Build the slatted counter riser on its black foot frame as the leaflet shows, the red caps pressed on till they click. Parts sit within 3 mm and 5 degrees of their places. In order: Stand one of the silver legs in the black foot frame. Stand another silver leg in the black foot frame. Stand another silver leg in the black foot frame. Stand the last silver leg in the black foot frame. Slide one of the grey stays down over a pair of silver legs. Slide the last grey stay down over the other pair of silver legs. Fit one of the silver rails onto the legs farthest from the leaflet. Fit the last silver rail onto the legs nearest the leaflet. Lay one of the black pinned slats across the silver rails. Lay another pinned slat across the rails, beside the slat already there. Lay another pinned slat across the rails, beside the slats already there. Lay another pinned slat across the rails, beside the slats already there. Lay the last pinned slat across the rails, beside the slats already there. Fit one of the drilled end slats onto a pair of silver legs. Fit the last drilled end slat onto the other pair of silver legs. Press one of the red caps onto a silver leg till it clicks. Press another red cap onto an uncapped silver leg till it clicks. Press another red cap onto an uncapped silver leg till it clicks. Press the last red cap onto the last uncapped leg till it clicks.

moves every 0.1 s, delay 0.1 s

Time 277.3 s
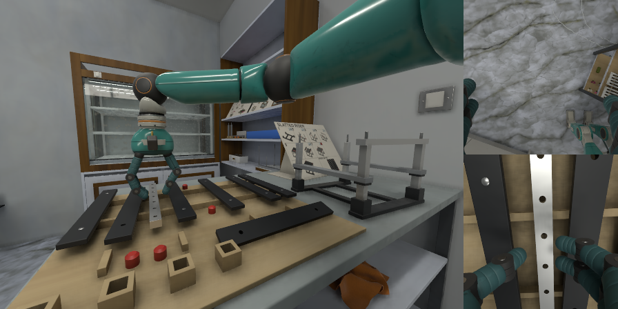C505 R454533346500600500411500455029t500477645i512523646m488523646e529469340 L345458216482597518571500571126t500575645i512426647m488426647e426419226 E454506

R501511501
hold
R500501500
hold
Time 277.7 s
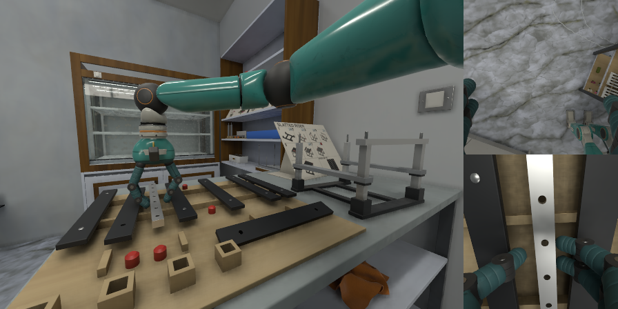C505 R454537346500600500411500455029t500477645i512523646m488523646e529471340 L345458216482597518571500571126t500575645i512426647m488426647e425419226 E454506

hold
R499500499t500504500i500496500m500496500
R498500499
R498500499i500496500m500496500
Rt500504500i500496500m500495500
Rt500504500i500496500m500495500
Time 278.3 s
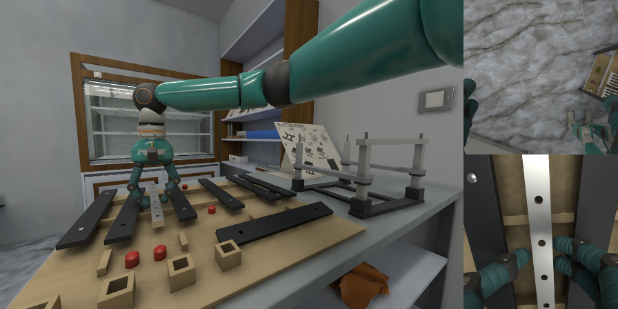C505 R454537346500600500411500455022t500480645i512519646m488519646e528471340 L345458216482597518571500571126t500575645i512426647m488426647e425419226 E454506

Ri500496500m500495500
Rt500499500i500496500m500501500
Rt500502499i500499499m500498499
Rt500508497i500495498m500493497
Rt500514495i500492497m500489496
Rt500515494i500490496m500488496
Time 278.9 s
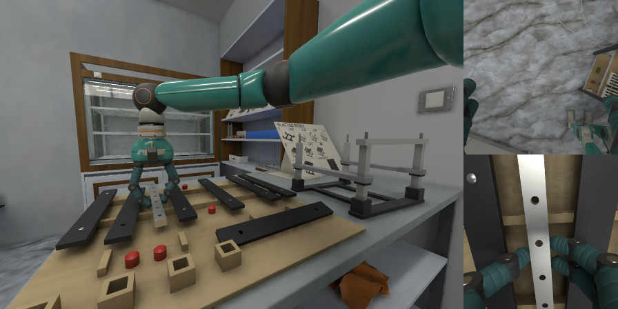C505 R454537346500600500411500455017t500482645i512516646m488517646e528471340 L345458216482597518571500571126t500575645i512426647m488426647e425419226 E454506

hold
Ri500489496
hold
R500498500
R500489500
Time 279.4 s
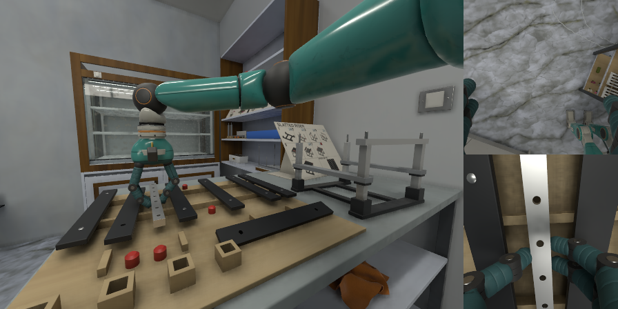C505 R454537346500600500411500455015t500484645i512516646m488516646e528471340 L345458216482597518571500571126t500575645i512426647m488426647e425419226 E454506

R501479500
R508472503500503500500
R516468507500506500500
R526465511500510500500e525479503
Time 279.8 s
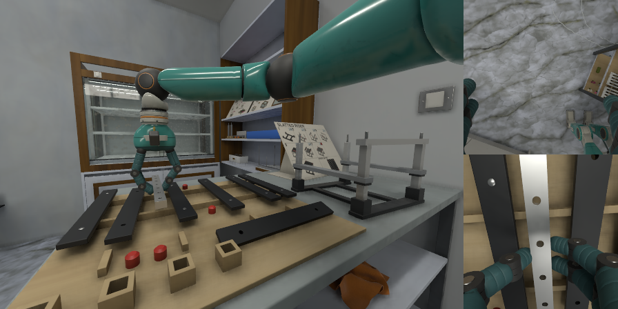C505 R456528347500600500409500458015t500484645i512516646m488516646e530468340 L345458216482597518571500571126t500575645i512426647m488426647e426419226 E454506

R534466513500513500500e532479503
R539468515500514500500e534483502
R541470516499515500500e536485500
R541471517499516500500e535486498
